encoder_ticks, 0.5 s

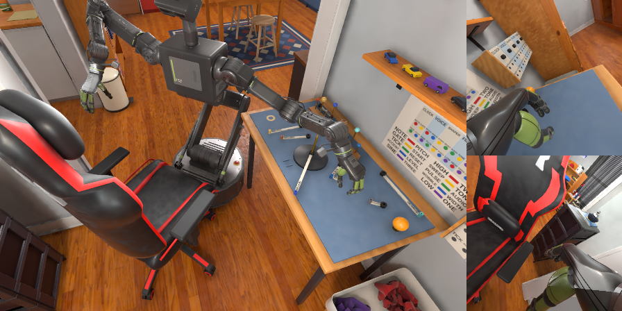R joints -1 120 8 136 83 -50 61, 380 -289 910, 0 0 -100, 100 0 0, 96, tips 15 -12 123, 21 106 124, 4 106 125, -13 107 122, -28 104 102. L joints -11 62 54 70 36 -71 20, 286 817 806, 11 8 -99, -42 -90 -12, 26, tips 15 -26 124, 23 -67 125, 6 -67 125, -10 -40 66, -21 -39 59. Torso joints 260. Base. Camera 971 679 1604, -60 -30 -74, -44 90 -1
2041,3417,2141,3597,2996,1478,2744,96,15,-12,123,21,106,124,4,106,125,-13,107,122,-28,104,102,1922,2754,2662,2845,2454,1244,2273,26,15,-26,124,23,-67,125,6,-67,125,-10,-40,66,-21,-39,59,260,0,0,2048

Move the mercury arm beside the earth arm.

2041,3417,2141,3597,2996,1478,2743,96,15,-12,123,21,106,124,4,106,125,-13,107,122,-28,104,102,2011,2823,2548,2646,2300,1346,2471,26,15,-26,124,23,-66,125,6,-67,125,-10,-40,66,-21,-39,60,260,0,0,2048
